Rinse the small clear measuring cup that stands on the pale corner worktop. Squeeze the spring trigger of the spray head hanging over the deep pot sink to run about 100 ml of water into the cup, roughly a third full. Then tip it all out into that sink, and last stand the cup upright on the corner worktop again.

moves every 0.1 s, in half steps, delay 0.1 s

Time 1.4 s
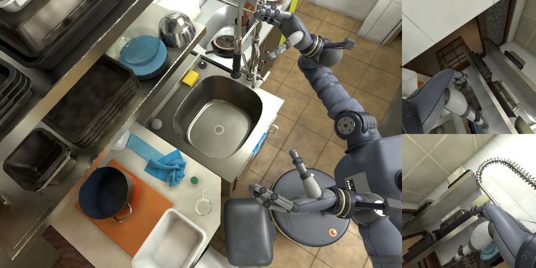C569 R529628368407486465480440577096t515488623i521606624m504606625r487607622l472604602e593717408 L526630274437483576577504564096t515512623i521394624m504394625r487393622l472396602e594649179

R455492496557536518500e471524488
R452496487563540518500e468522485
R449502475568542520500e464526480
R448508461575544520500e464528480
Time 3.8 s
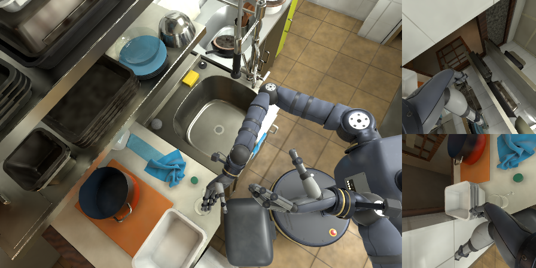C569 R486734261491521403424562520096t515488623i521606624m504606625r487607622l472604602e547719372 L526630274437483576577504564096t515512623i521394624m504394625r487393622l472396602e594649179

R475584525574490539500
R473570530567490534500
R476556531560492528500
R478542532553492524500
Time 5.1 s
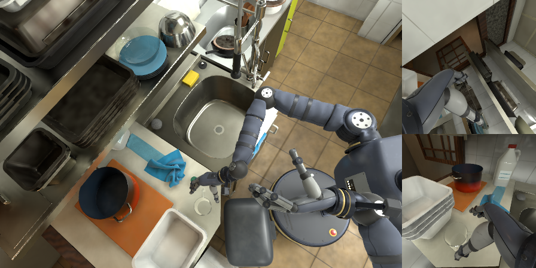C569 R476758276479582447407500536096t515488623i521606624m504606625r487607622l472604602e543713366 L526630274437483576577504564096t515512623i521394624m504394625r487393622l472396602e594649179

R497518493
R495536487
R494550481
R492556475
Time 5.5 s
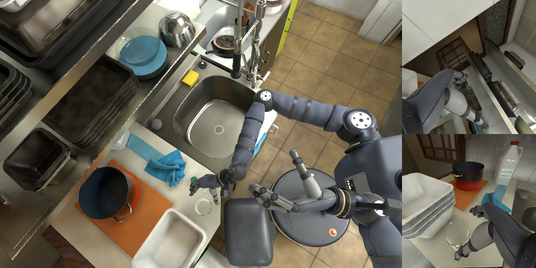C569 R475764273480582447407500536096t515488623i521606624m504606625r487607622l472604602e542715364 L526630274437483576577504564096t515512623i521394624m504394625r487393622l472396602e594649179

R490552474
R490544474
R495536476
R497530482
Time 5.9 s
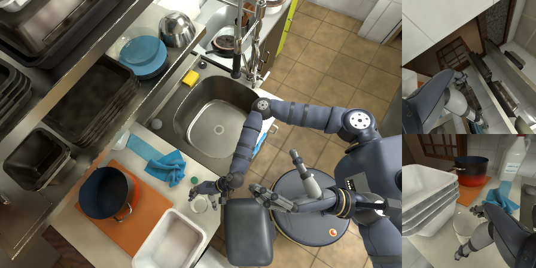C569 R472773268479582447407499536096t515488623i522608623m504607625r487607622l473606601e540721357 L526630274437483576577504564096t515512623i521394624m504394625r487393622l472396602e594649179

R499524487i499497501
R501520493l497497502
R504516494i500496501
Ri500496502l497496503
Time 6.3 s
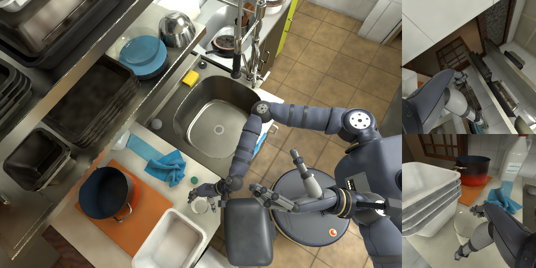C569 R471775267478582448407498536096t515488623i521608623m504607625r488607622l474607600e540722355 L526630274437483576577504564096t515512623i521394624m504394625r487393622l472396602e594649179

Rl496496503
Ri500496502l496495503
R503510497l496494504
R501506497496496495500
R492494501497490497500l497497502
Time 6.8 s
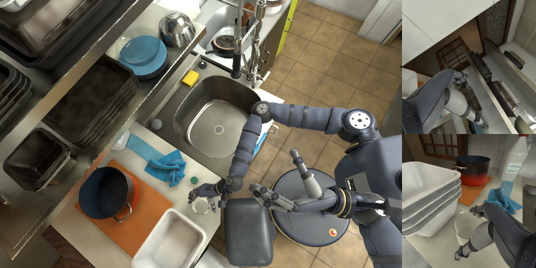C569 R472776267479583448407499536096t515488623i521604625m504607625r488607622l472604603e540723354 L526630274437483576577504564096t515512623i521394624m504394625r487393622l472396602e594649179

R483486507498484501500i500503499
R484494509498478501500i500504499l501501499
R488506507497478499500l503503498
R493510503i500502499
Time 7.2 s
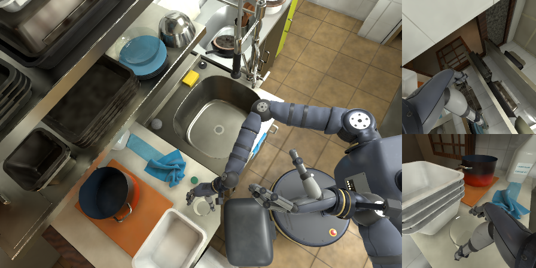C569 R469775267487582444403500523096t515487623i521604625m504607625r488607622l470601604e540721357 L526630274437483576577504564096t515512623i521394624m504394625r487393622l472396602e594649179

R496508501500496500500 L499500498
R500504500
hold
hold
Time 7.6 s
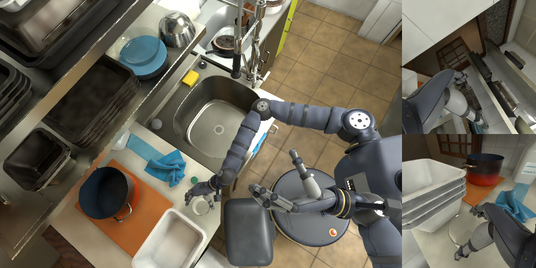C569 R468777267489582444402500519096t515487623i521606624m504607625r488607622l472602603e540721357 L526630274437483576577504564096t515512623i521394624m504394625r487393622l472396602e594649179

hold
R503500497t500504501i500492501m500496500r500496500l500496502
R506500493t500512501i500483501m500488500r500488500l500490505
R505500491t500511501m500488500r500488500l500489505
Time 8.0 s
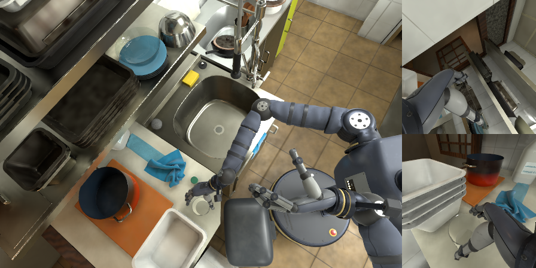C569 R469777267489582444402500519096t515490624i521601625m504604625r488604622l473599605e540721357 L526630274437483576577504564096t515512623i521394624m504394625r487393622l472396602e594649179

R506500493t500513500i500487500m500488500r500488500l500489503
Rt500512500m500488500r500488500l500495501
Rt500505501i500497501m500499500r500492500
R500500500t501513501i500491500m500501500
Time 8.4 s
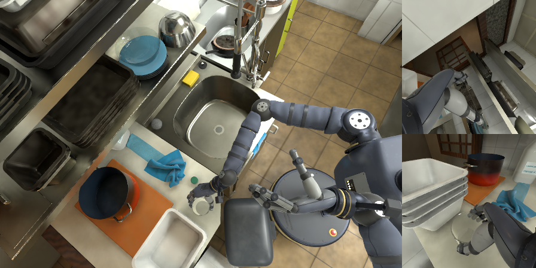C569 R470777266489582444402500519072t515502624i521588625m504589625r488588622l473587609e540722356 L526630274437483576577504564096t515512623i521394624m504394625r487393622l472396602e594649179

Rt501524500i500485500m500499500
Rt501527499i499484499m500496500
Rt501527498i499482499m500494500r500498500l500498500
Ri499481499r500497500l500497501
hold
R500498500i500480499l500497501
R501490502r500497500l500499500
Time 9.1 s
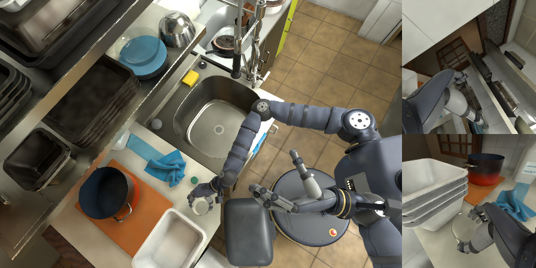C569 R470777266489582444402500519070t515504625i521588625m504589625r488585622l473586609e540722356 L526630274437483576577504564096t515512623i521394624m504394625r487393622l472396602e594649179

R503478503
R505454507
R509436516500502500500
R512438540500510500500e511462539
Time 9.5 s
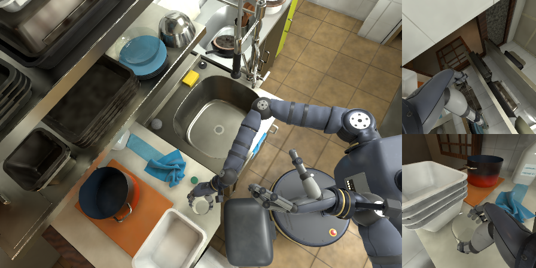C569 R470772267489582444402500519070t515504625i521588625m504589625r488584622l473585609e540719358 L526630274437483576577504564096t515512623i521394624m504394625r487393622l472396602e594649179

R515452565500518500500
R517470586500524500500
R518484594500530500500
R518494598500532500500
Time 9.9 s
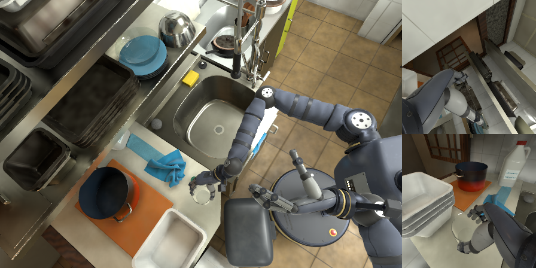C569 R473762280482582445405500531070t515504625i522588625m504589625r488584622l473586609e544713369 L526630274437483576577504564096t515512623i521394624m504394625r487393622l472396602e595649179

R518496598500534500500
R516500599500536500500
R517502601500536500500
R517506603501536497500e536494542
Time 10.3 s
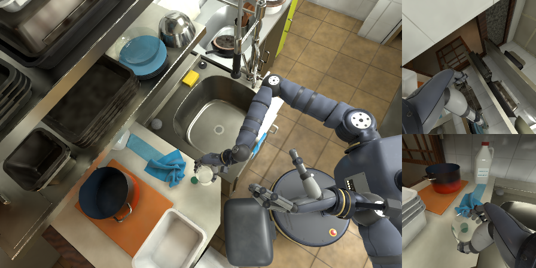C569 R477761304467582453418500557070t515504625i522588625m504589625r488584622l473586609e555714384 L526630274437483576577504564096t515512623i521394624m504394625r487393622l472396602e595649179

R517506601501536497500e538494541
R516506599500536500500e536496535
R516506599500538500500
R515508597500538500500
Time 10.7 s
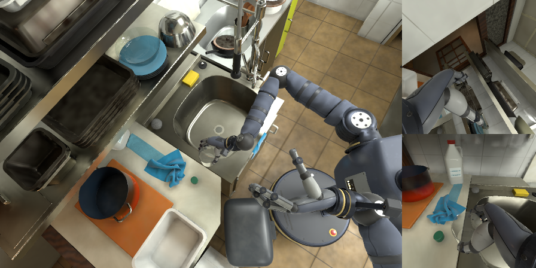C569 R480762324457582462434500575070t515504625i522588625m504589625r488584622l473586609e561712390 L526630274437483576577504564096t515512623i521394624m504394625r487393622l472396602e594649179

R517508597502536499500
R517512597502536499500
R518512594500538500500
R519516591500538500500
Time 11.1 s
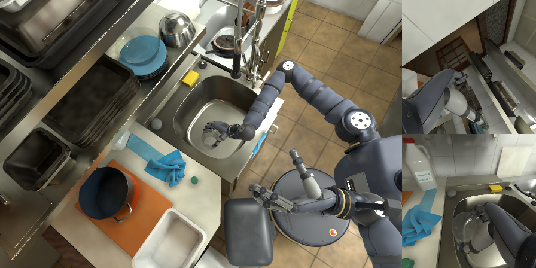C569 R483764349447582477461500592070t515504625i522588625m504589625r488584622l473586609e570713398 L526630274437483576577504564096t515512623i521394624m504394625r487393622l472396602e595649179

R518520590502536499500
R519522585502536499500
R522526582500536500500
R525532578500538500500
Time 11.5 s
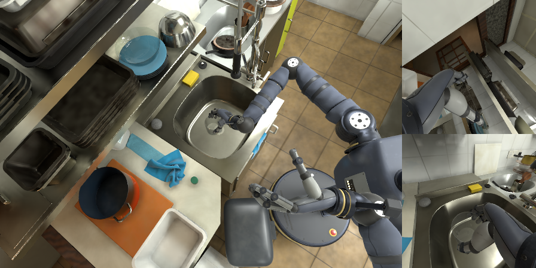C569 R487768366443582491484500599070t515504625i522588625m504589625r488584622l473586609e574714400 L526630274437483576577504564096t515512623i521394624m504394625r487393622l472396602e595649179

R525536574500538500500
R526540569500536500500e503500501
R528544564499536498500e499506498
R529550557502538499500e494510496
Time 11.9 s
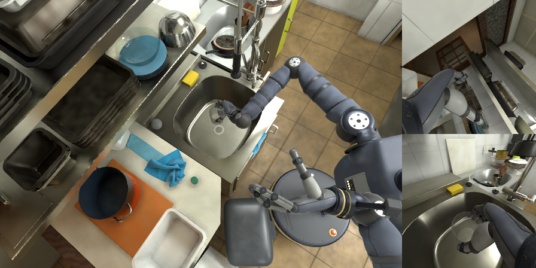C569 R492776383443582506512500599070t515504625i522588625m504589625r488584622l473586609e577715401 L526630274437483576577504564096t515512623i521394624m504394625r487393622l472396602e595649179

R533558549502538499500
R532560543500536500500
R534564538499536498500
R534566538500536500500
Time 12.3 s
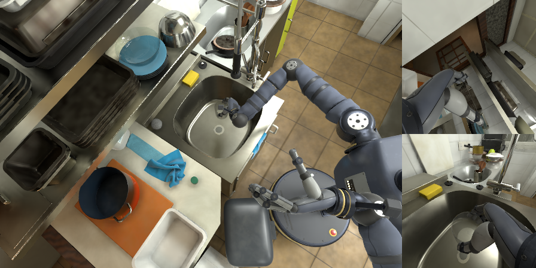C569 R499788395447582522539500592070t515504625i522588625m504589625r488584622l473586609e575718400 L526630274437483576577504564096t515512623i521394624m504394625r487393622l472396602e595649179

R534570538500538500500
R534572536499536498500t502526498i498480499
R533572534499532498500
R532572532500528500500
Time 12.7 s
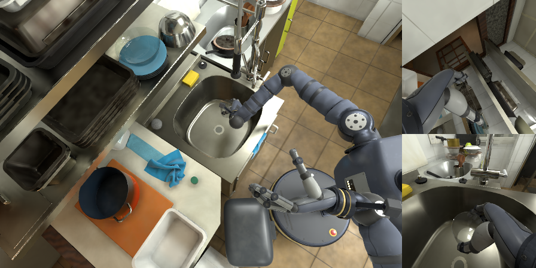C569 R507804404455582536563500578070t515504625i521588625m504589625r488584622l473586609e572724397 L526630274437483576577504564096t515512623i521394624m504394625r487393622l472396602e595649179

R529572529500524500500
R524570523500518500500
R521566515500512500500
R516562509
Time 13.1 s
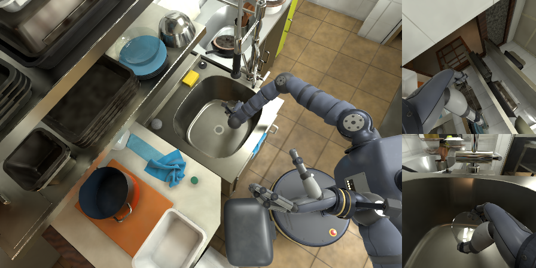C569 R513820411462582543576500565070t516504625i520588625m504589625r487584622l473586609e569732392 L526630274437483576577504564096t515512623i521394624m504394625r487393622l472396602e595649179

R513558506
R510550503
R508542503
R504530500
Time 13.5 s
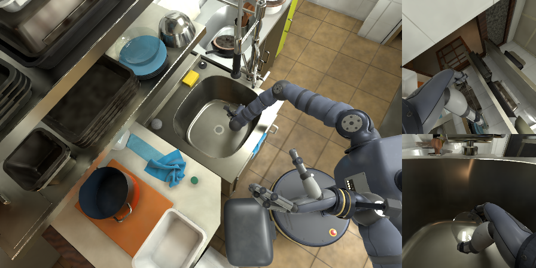C569 R517834413463582544577500563070t516504625i520588625m504589625r487584622l473586609e567741387 L526630274437483576577504564096t515512623i521394624m504394625r487393622l472396602e595649179

R502520499t500526498m501495500r501497500l500499500
R500512500
R500506500
R501502497
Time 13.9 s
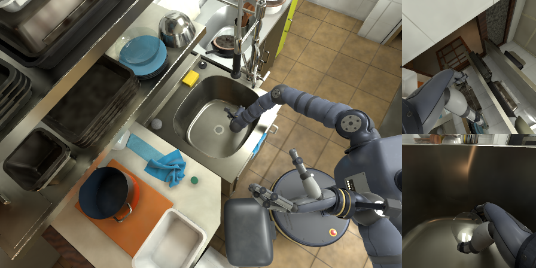C569 R517838413463582544577500563070t515504625i520588625m504589626r488584622l473585609e567743385 L526630274437483576577504564096t515512623i521394624m504394625r487393622l472396602e595649179

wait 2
R500502500
Rt500520499i499485499m500496499r500498500
Rt500507500i500495500m500499500r500499500
Rt500499500i500501500m500501500r500501500l500501500
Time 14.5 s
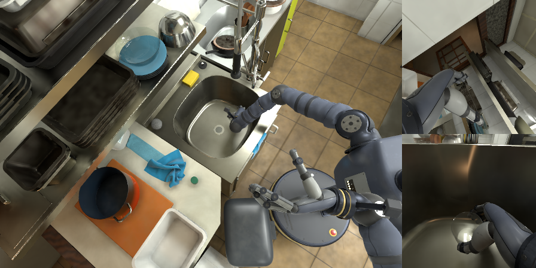C569 R517838413464582544577500563071t515503624i521588625m504589625r488584622l473585609e567743385 L526630274437483576577504564096t515512623i521394624m504394625r487393622l472396602e594649179

Rt500498500i500502500m500503500r500503500l501500500
Rt500497500i500504500m500504500r500504500l500504500
R500502500t500497500i500504500m500505500r500505500l500503500
Rt500489499i500513500m500512500r500518500l499515495
Rt500489499m500512500r500516500l499519491
Rl499516492
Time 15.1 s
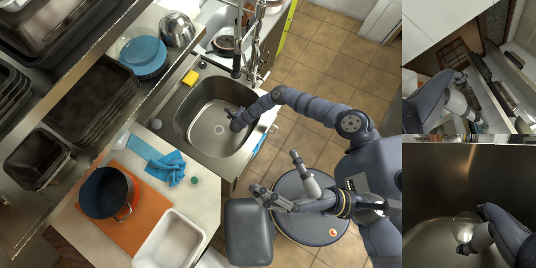C569 R517839413464582544577500563084t515497624i521596626m504596626r488592622l473591608e567743385 L526630274437483576577504564096t515512623i521394624m504394625r487393622l472396602e594649179

Ri500502499r500505499l499506497
Rl500499500
Rl500499501
R500498500i500504499r500501500
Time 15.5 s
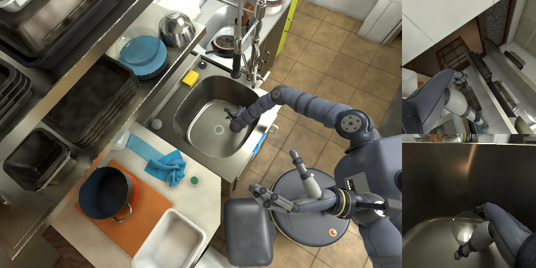C569 R517839413464582544577500563096t515488623i521601626m504605626r488605622l472605602e567743385 L526630274437483576577504564096t515512623i521394624m504394625r487393622l472396602e594649179

R503494497l500499501
R506486493l500499500
R510472487
R515460483
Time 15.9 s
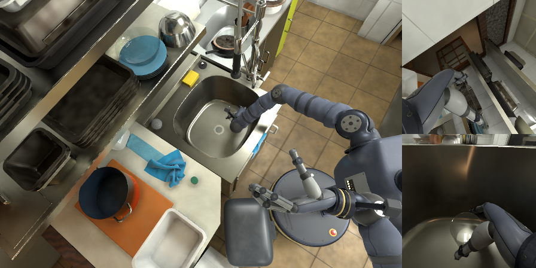C569 R518837412463582544577500563096t515488623i521604625m504605626r488606621l473602603e568740387 L526630274437483576577504564096t515512623i521394624m504394625r487393622l472396602e594649179

R521448477
R521438472
R513428467500492500500
R502420461503482501500
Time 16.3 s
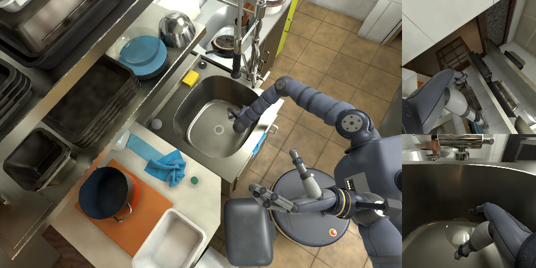C569 R522825406463582544577500564096t515489623i521604625m504605626r488606621l473600604e572732394 L526630274437483576577504564096t515512623i521394624m504394625r487393622l472396602e594649179

R489416457503472503500
R479416457503466503500
R472420457503464503500e514462518
R471424460504462505500e516464517
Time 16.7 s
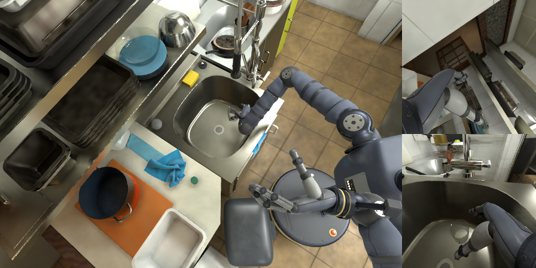C569 R519808398454581537564500577096t515489623i521604625m504605626r488606621l473600604e575726399 L526630274437483576577504564096t515512623i521394624m504394625r487393622l472396602e594649179

R476426462503462503500 L500500500
R484428465503462501500
R492430469502462499500
R498434473501462497500
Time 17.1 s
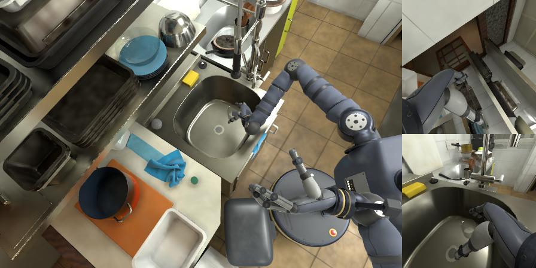C569 R514792389444579524540500592096t515489623i521604625m504605626r488606621l473600604e580719402 L526630274437483576577504564096t515512623i521394624m504394625r487393622l472396602e594649179

R501436476500462496500
R504438479500462496500
R508440482502464495500
R510442483501464493500
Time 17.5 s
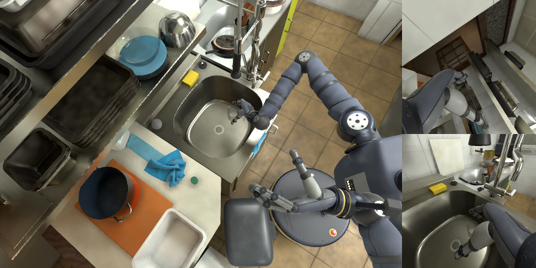C569 R514776382442581507508498600096t515489623i521604625m504605626r488606621l473600604e593712408 L526630274437483576577504564096t515512623i521394624m504394625r487393622l472396602e594649179

R512442482501462493500
R515444483501462493500
R516444485501464491500
R516444487501464491500
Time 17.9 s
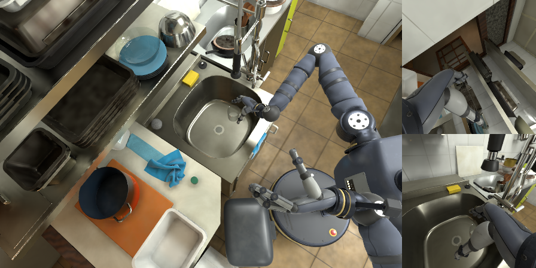C569 R517765379446584494484497599096t515489623i521604625m504605626r488606621l473600604e603709411 L526630274437483576577504564096t515512623i521394624m504394625r487393622l472396602e594649179

R522442489500462494500
R527438493500462496500
R539432500500462496500e591494496
R548428507499462496500e604504491
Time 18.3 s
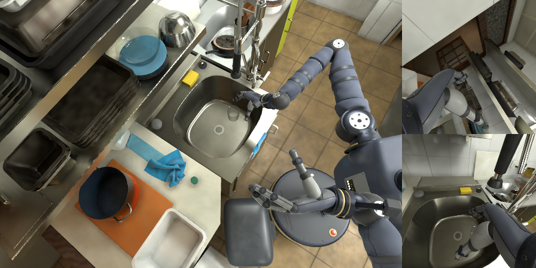C569 R522753376454587480457498590096t515489623i521604625m504605626r488606621l473600604e618705412 L526630274437483576577504564096t515512623i521394624m504394625r487393622l472396602e594649179

R561426517496466500500
R571426528493470503500
R579432537491476506500
R582438545491484510500e620524446
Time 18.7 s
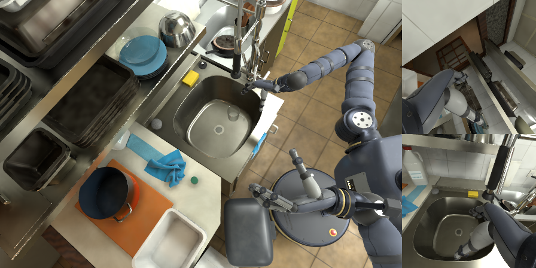C569 R535737379462586467436501577096t515489623i521604625m504605626r488606621l473600604e643706408 L526630274437483576577504564096t515512623i521394624m504394625r487393622l472396602e594649179

R576442551490488513500e603538444
R565444556486492514500e575540451
R543448560484498519500e548544464
R518454562481504523500
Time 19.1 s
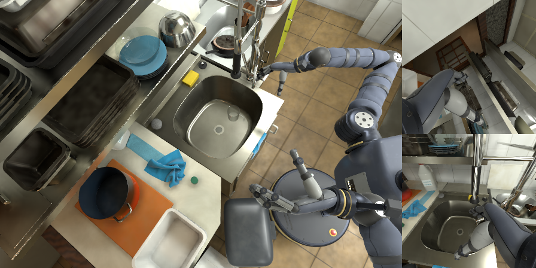C569 R552722390456578456429500570096t515489623i521604625m504605626r488606621l473600604e668715394 L526630274437483576577504564096t515512623i521394624m504394625r487393622l472396602e594649179

R488464556479510523500
R467474547479514523500
R455482539479516523500
R451486534481516523500
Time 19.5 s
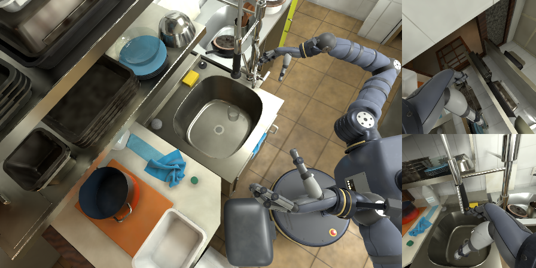C569 R550714401442563449433498575096t515489623i521604625m504605626r488606621l473600604e667719395 L526630274437483576577504564096t515512623i521394624m504394625r487393622l472396602e594649179

R450488531485516521500
R452490530484516519500
R453492527485512517500e468512517
R452494526487510516500e466512518
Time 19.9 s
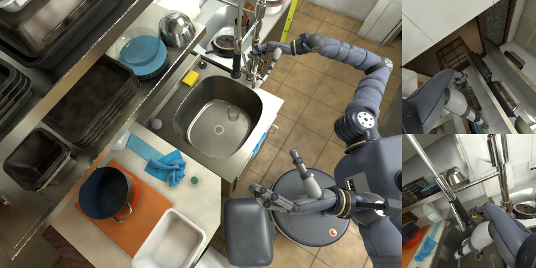C569 R538711408427546450443499582096t515489623i521604625m504605626r488606621l473600604e661721398 L526630274437483576577504564096t515512623i521394624m504394625r487393622l472396602e594649179

R451500522490504513500
R453506517493498509500
R454508508497492503500
R456510498498488501500
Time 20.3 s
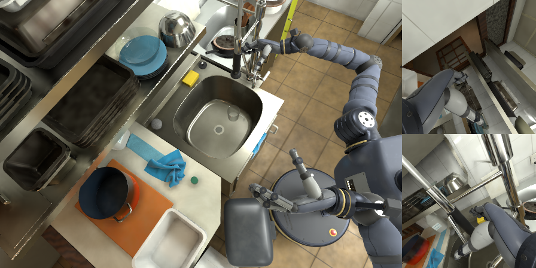C569 R528710413422535448445500583096t515489623i521604625m504605626r488606621l473600604e653723402 L526630274437483576577504564096t515512623i521394624m504394625r487393622l472396602e594649179

R463506489500488500500
R472502483500490500500
R481500484500492500500
R489498489
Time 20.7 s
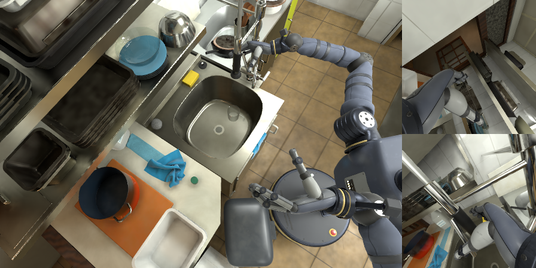C569 R519712411427534441438501578096t515489623i521604625m504605626r488606621l473600604e645722406 L526630274437483576577504564096t515512623i521394624m504394625r487393622l472396602e594649179

R496500495500498500500
R499500498
hold
hold
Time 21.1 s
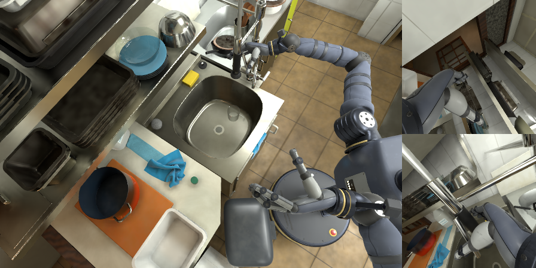C569 R518712410428534440436501577096t515489623i521604625m504605626r488606621l473600604e644722407 L526630274437483576577504564096t515512623i521394624m504394625r487393622l472396602e594649179

Rt500508501i500491501m500492500r500491500l499492504
Rt500511501i500488501m500489500r500488500l499488505
Rt500513501i500488500m500489500r500488500l500488504
Rt500512500i500490500m500489500r500488500l500489502
Rt500511500i500490500m500488500r500488500l500489500
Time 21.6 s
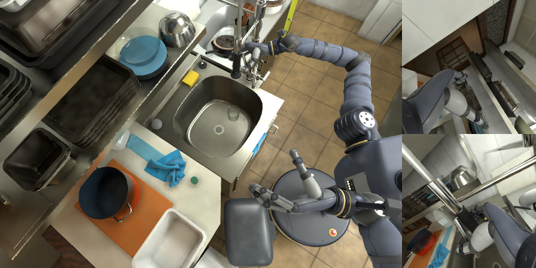C569 R518712409428534440436500577077t515501625i521591626m504594626r488593622l473588609e644722407 L526630274437483576577504564096t515512623i521394624m504394625r487393622l472396602e594649179

Rt500512500i500489500m500488500r500488500l500496500
Rt500511500i500490500m500488500r500489500l500497500
Rt500503500i500500499m500499500r500499500l500502500
Rt500514499i500496500m500497499r500497500
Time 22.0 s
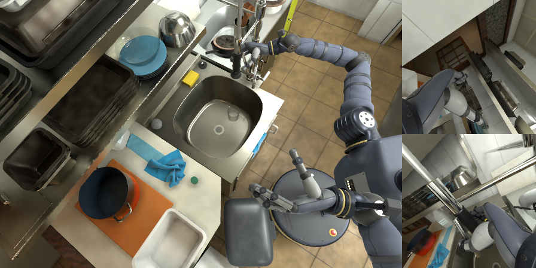C569 R518712410428534440436500577054t515512625i521580626m504582626r488582622l473580610e644722407 L526630274437483576577504564096t515512623i521394624m504394625r487393622l472396602e594649179

Rt502529494i500488498m500493498r500495499
Rt503540488i500480497m500488497r500493499
Rt502531490i499480496m500487497r500491499
Rt501523492i499478495m500481496l500494500
